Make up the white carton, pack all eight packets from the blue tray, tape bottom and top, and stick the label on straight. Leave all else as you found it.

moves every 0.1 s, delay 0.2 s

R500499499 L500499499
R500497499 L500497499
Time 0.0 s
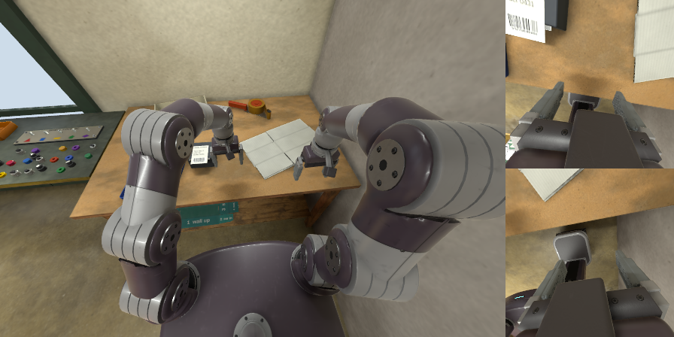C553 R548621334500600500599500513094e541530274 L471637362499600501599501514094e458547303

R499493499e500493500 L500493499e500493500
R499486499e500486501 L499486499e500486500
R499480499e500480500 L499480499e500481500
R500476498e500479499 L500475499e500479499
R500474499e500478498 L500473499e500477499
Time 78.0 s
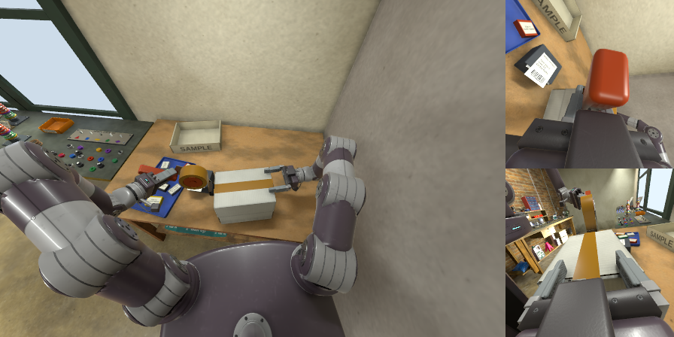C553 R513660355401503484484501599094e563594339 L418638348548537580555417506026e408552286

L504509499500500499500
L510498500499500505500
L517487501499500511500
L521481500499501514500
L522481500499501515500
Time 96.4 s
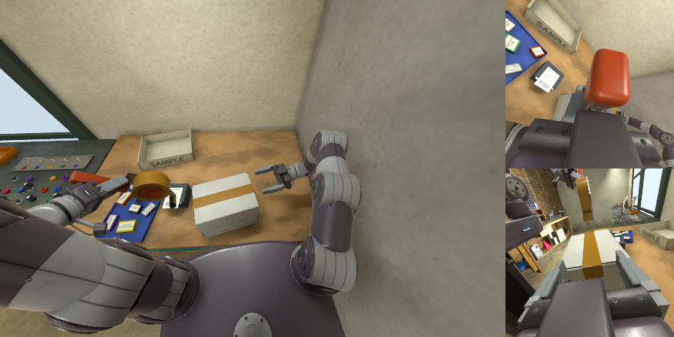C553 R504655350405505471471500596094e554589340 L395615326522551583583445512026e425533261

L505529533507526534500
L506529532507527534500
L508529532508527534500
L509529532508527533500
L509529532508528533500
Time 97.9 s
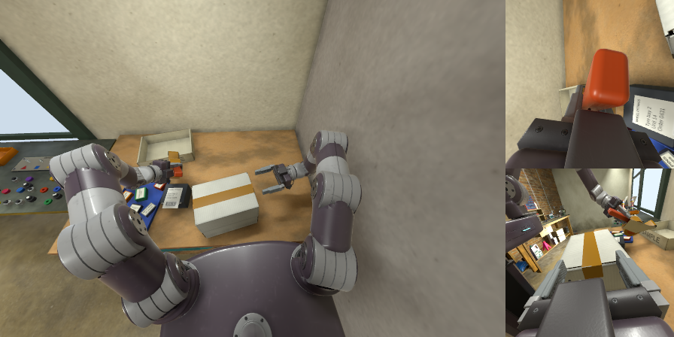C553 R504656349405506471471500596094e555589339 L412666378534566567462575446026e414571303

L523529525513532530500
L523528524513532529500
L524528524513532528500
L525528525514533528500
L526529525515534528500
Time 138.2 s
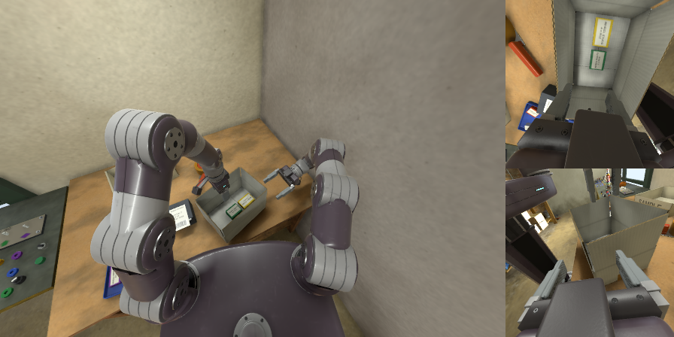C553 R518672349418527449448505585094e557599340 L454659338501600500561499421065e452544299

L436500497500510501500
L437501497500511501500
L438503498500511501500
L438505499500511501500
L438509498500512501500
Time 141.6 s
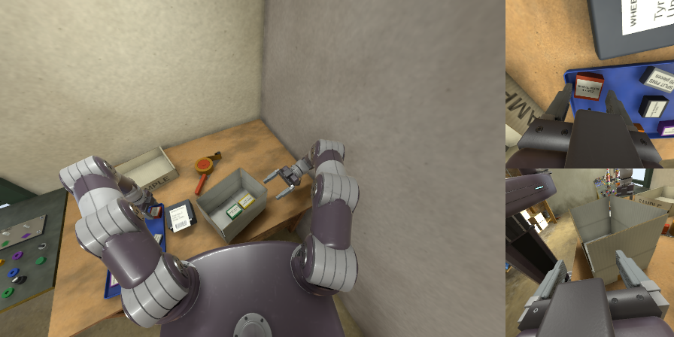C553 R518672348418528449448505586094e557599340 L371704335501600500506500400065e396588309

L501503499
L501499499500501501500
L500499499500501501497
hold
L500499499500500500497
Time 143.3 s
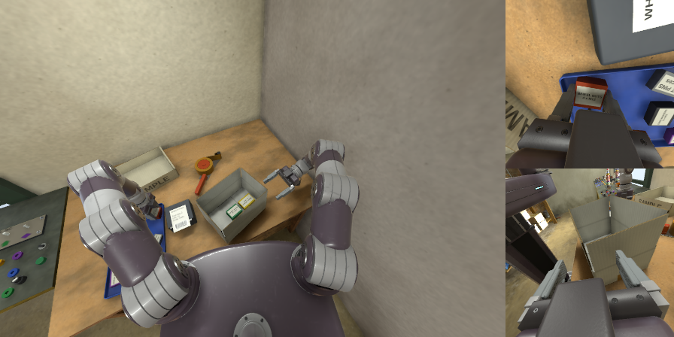C553 R518672348418527449448505585094e557599340 L371706335500600500505500400052e396589309

L517448497500477500500
L527446497500464500500
L533450497500454500500
L537454497500450499500
L538458496499448499500
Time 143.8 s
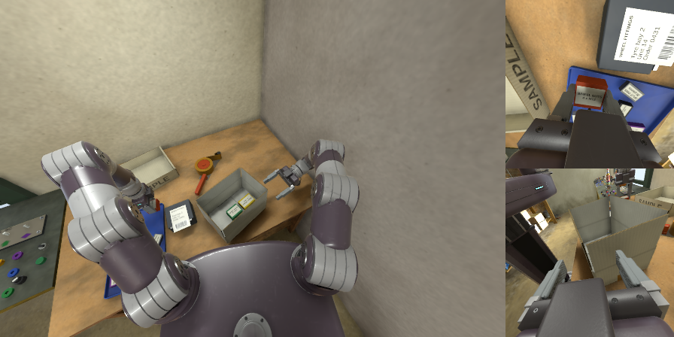C553 R518672348418527449448505585094e557599340 L381681334499600501553501415052e406565304

L538463496499447499500
L538468496499447499500
L538473496500449499500
L539476496500449499500
L540480496499448499500
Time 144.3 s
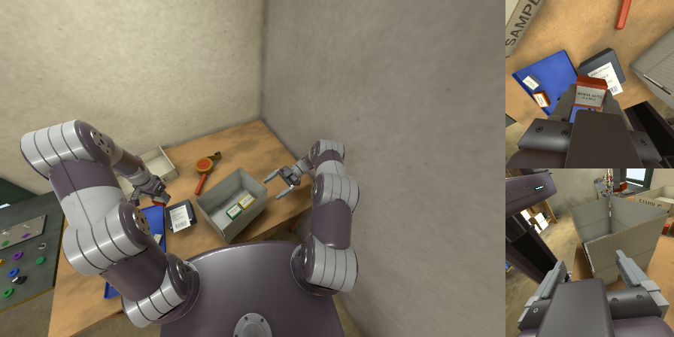C553 R518672348418527449448505585094e557599340 L401662333499600500600501495052e422549298

L542483496499448499500
L544487496500448500500
L546491496500448500500
L548495495500448499500
L549498495500449499500
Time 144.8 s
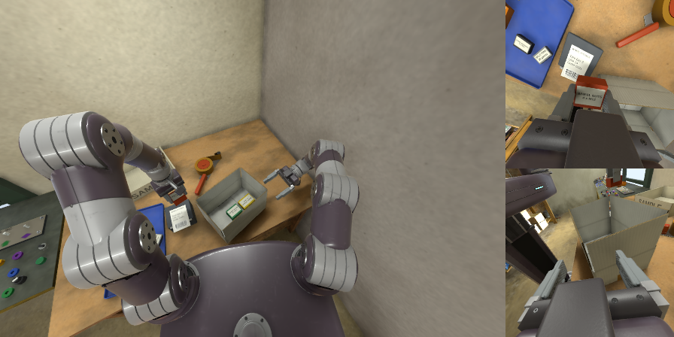C553 R518672348418527449448505585094e557599340 L424655332499600500560501580052e436541292

L550500495500448499500
L550499495500447499500
L551499495500447500500
L548502495500451500500
L538513495500460499500
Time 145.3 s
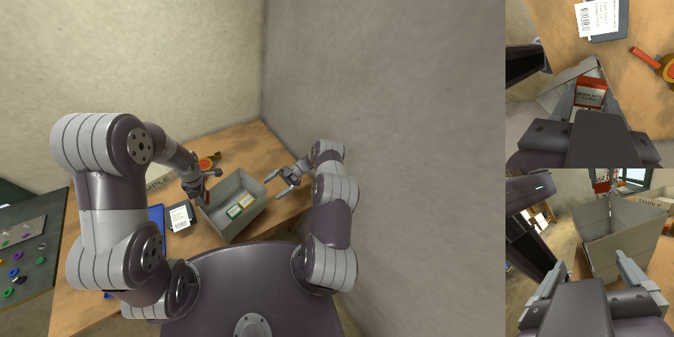C553 R518672349418527449448505585094e557599340 L453654330498600500461500592052e449540291

L527523496501471499500
L514517498501485499500
L505506499500495499500
hold
hold
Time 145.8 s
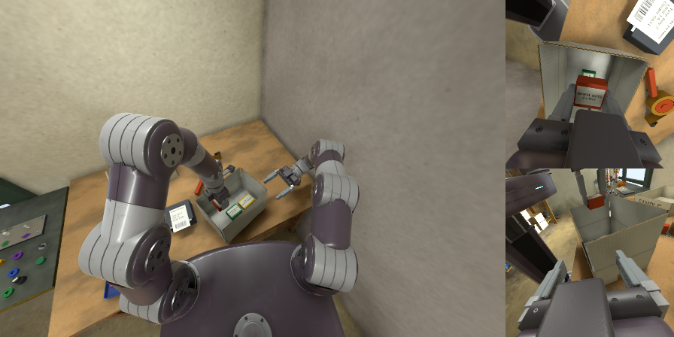C553 R518672348418527449448505585094e557599340 L463661329499600500431500572052e456544295

hold
hold
L499499499
L498499499
hold
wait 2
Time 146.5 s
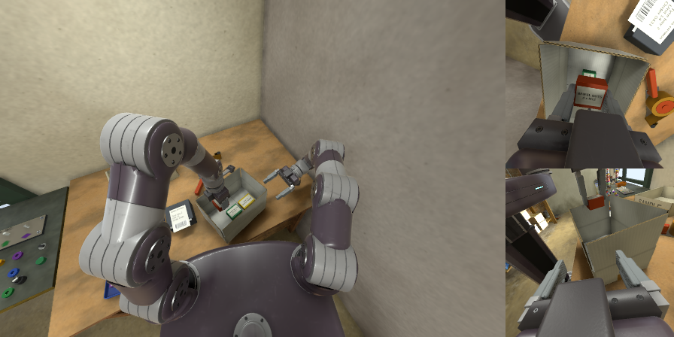C553 R518672348418527449448505585094e557599340 L463662329500600500431500572052e456544295

L499521499
L499542499
L499550499
L499549499
L499550498501499500500
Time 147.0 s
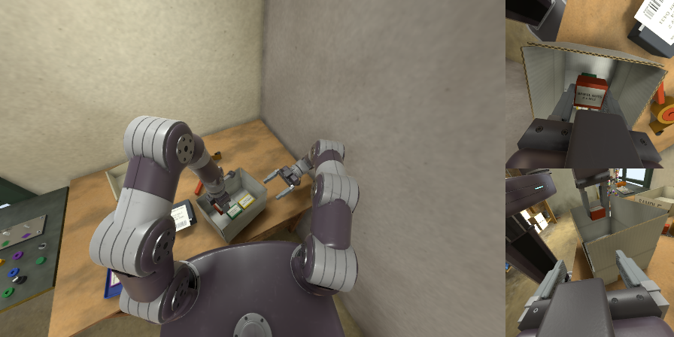C553 R518672349418527449448505586094e557599340 L463676329500600499431500572052e458554305

L499550498
L499546498501500500500
L499539498
L500528499
L499519499
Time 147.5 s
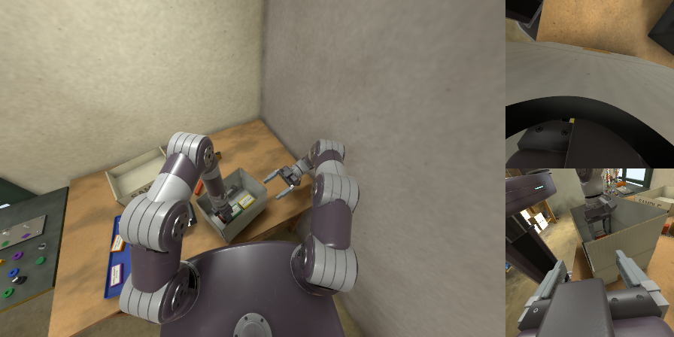C553 R518672348418527449448505586094e557599340 L463702329500600500430500572052e461575318

L499512499
L499510498499500500512
L499510498
hold
hold
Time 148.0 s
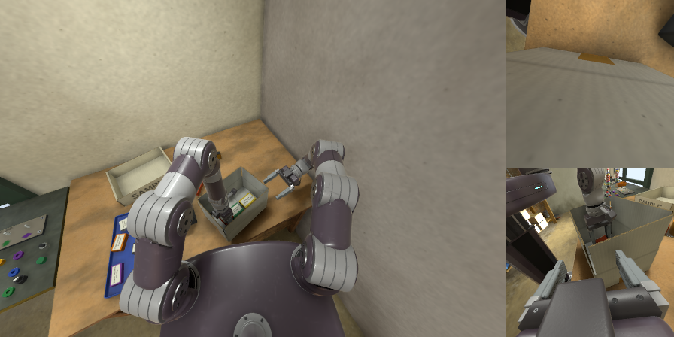C553 R518672349418527449448505585094e557599340 L463707329500600500430500572064e461580320

hold
hold
hold
hold
L499483499
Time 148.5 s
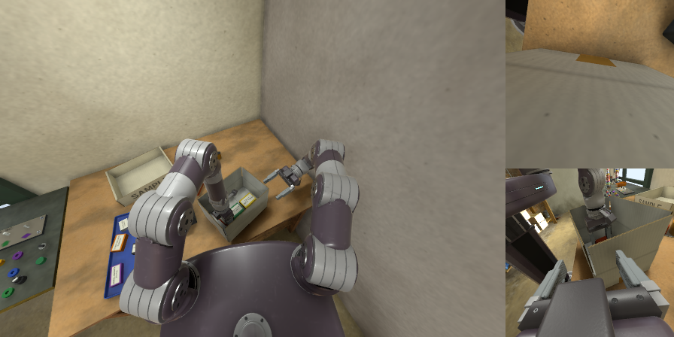C553 R518672348418527449448505585094e557599340 L463707329500600500431500572064e461580320

L500464499
L500448499
L500438499
L499434499
L498435499
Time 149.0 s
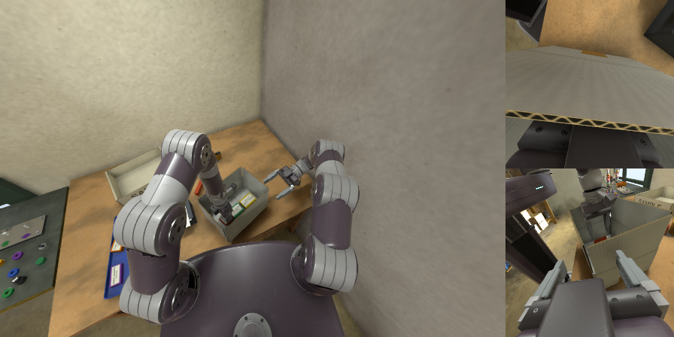C553 R518672348418527449448505585094e557599340 L463686329500600501430500572064e459562311

L491442496499501500500
L481452492499503500500
L463471486499507500500
L447488481499509500500
L440497478500510500500
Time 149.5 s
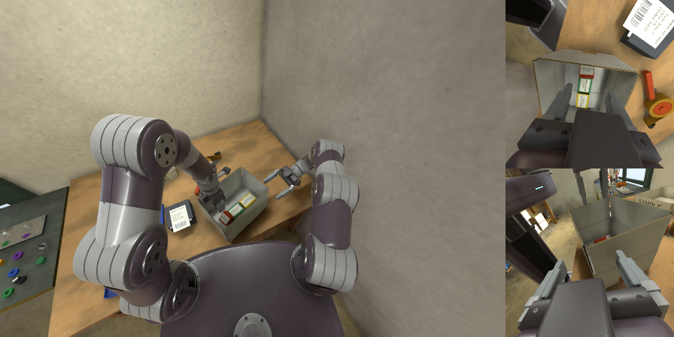C553 R518672349418527449448505585094e556599340 L454660326500600501434500575064e450542292

L437500476500511500500
L438504476500511501500
L439507476499510501500
L439511476499509501500
L438514476500509502500
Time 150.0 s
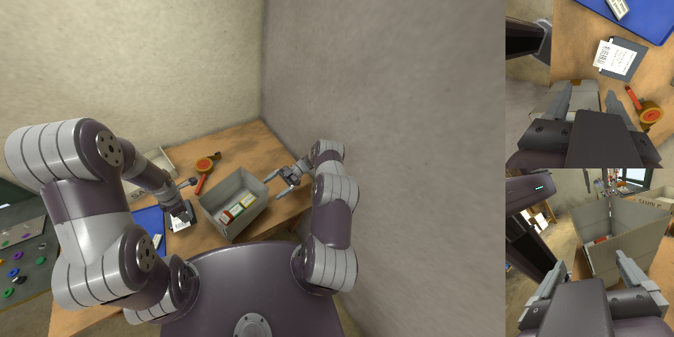C553 R518672349418527449448505585094e557599340 L419661313502600500451501587064e433541287

L439519477500509502500
L442523478500508501500
L444527478500508501500
L446531478500508502500
L448536479500507502500
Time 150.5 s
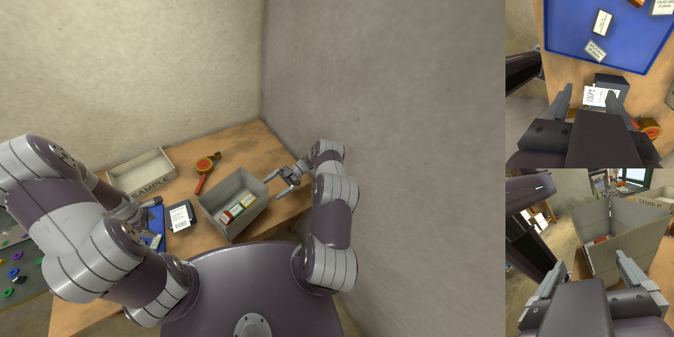C553 R518672349418527449448505586094e557599340 L391672302502600501464500593064e410550285

L452538481500507502500
L459543483499506502500
L470543487499504502500
L484527492500502501500
L495508497
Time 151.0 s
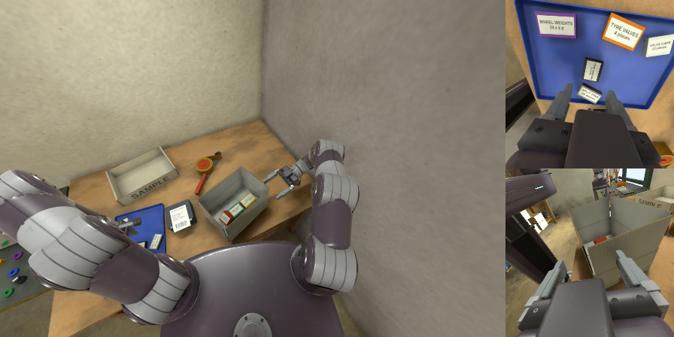C553 R518672349418528449448505586094e557599340 L368693294501600500475501597064e389571283

hold
L501499499
hold
hold
L499512500
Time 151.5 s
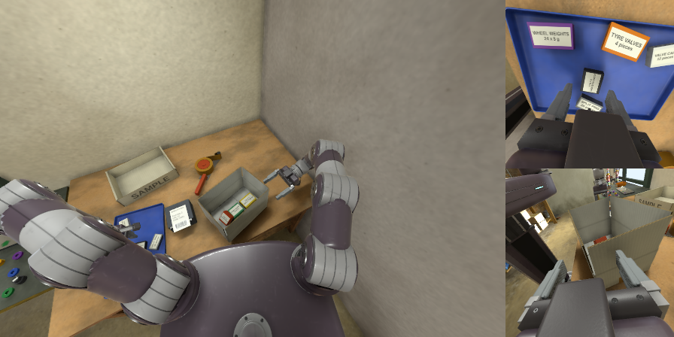C553 R518672349418527449448505585094e557599340 L367696293501600500475500597064e387573283

L498524501500500501500
L498528501
L499525500
L501520499
L501515499
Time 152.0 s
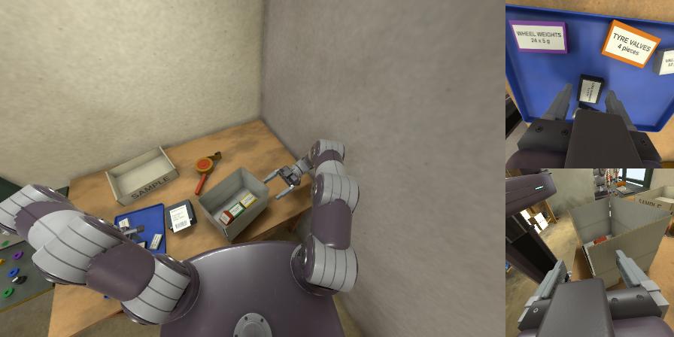C553 R518672349418528449448505586094e557599340 L366707293500600500475500597064e384583285

L501507499
hold
hold
L501499499500500500497
L501499499500500500496
hold
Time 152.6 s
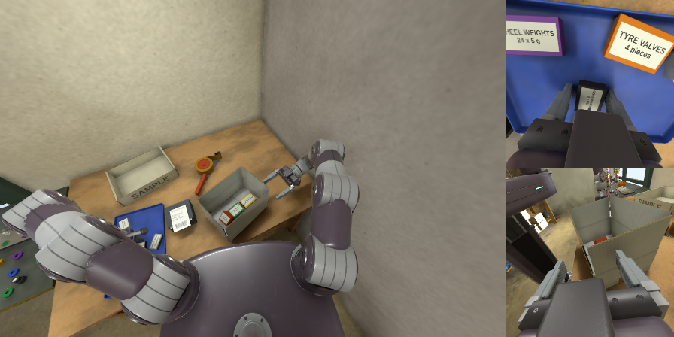C553 R518672349418527449448505585094e557599340 L366711293500600500475500597061e383587285

L500499499500500500497
hold
L500499500500500500497
L501499500
L501499499500500500497
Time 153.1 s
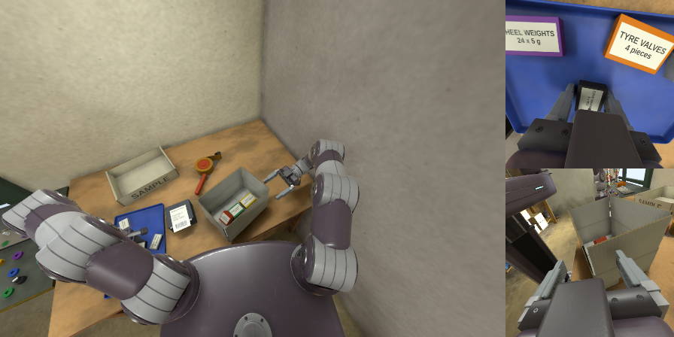C553 R518672349418527449448505585094e557599340 L366711293500600500475500597054e383587285

hold
L500499499500500500497
hold
L501499499501500500497
Le504500499
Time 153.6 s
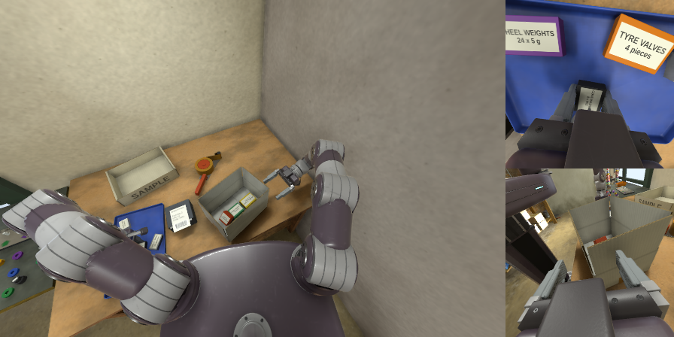C553 R518672349418527449448505585094e557599340 L366711293500600499475501597048e383587285

hold
hold
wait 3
L502499500
hold
hold
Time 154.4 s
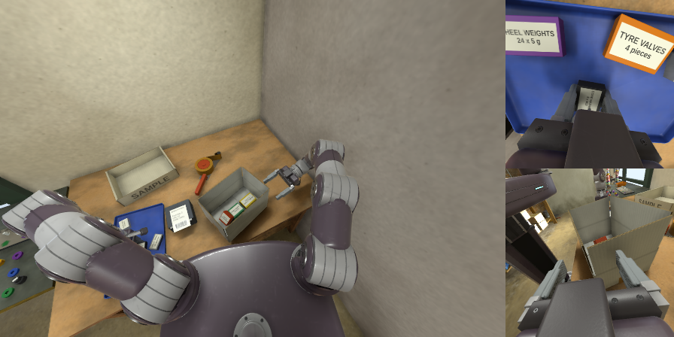C553 R518672349418527449448505585094e557599340 L366711293500600500475500597046e383587285

hold
L501486499
L502471500500501500500
L509459503500507500500
L520453507500514500500
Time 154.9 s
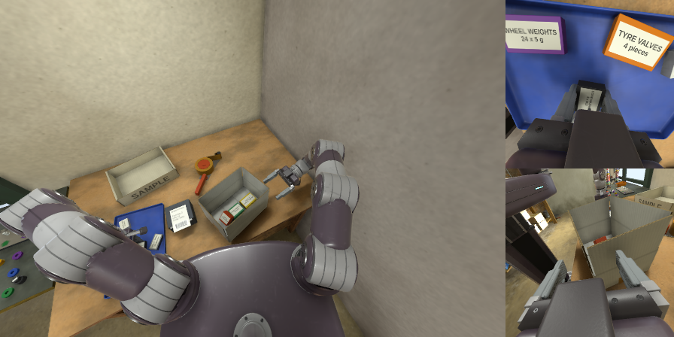C553 R518672349418528449448505585094e557599340 L367705294500600500476500597046e385581284

L531453512500521500500
L539456516500526500500
L543459517500529500500
L544462517500531499500
L545465518500532499500
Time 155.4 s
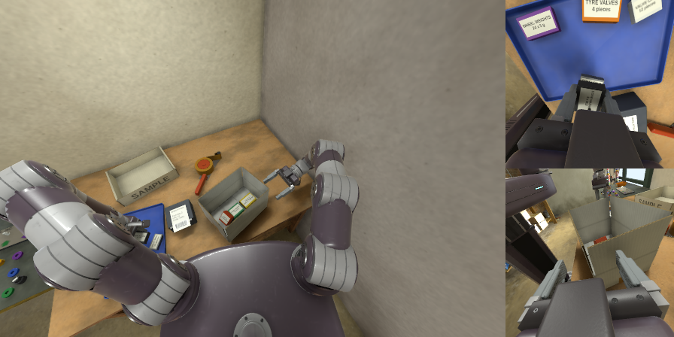C553 R518672349418527449448505585094e557599340 L385680301499600500521500598046e402559287

L547467519500533499500
L549470520500535499500
L551474520500536499500
L553477521500537498500
L553481521500537498500
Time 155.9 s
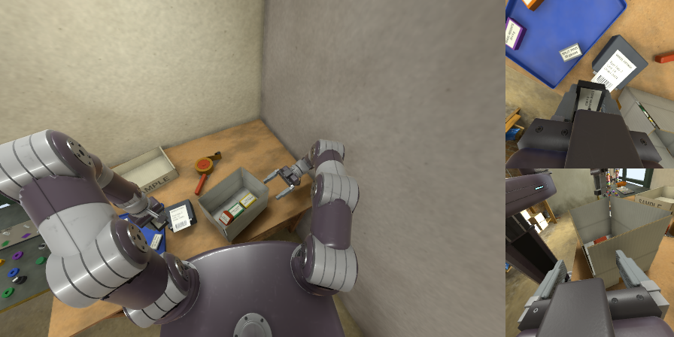C553 R518672349418527449448505585094e557599340 L408665311498600500571501571046e425545287

L555485522500538499500
L555489522500539499500
L556493523500538498500
L557496523500538498500
L557498523500539498500
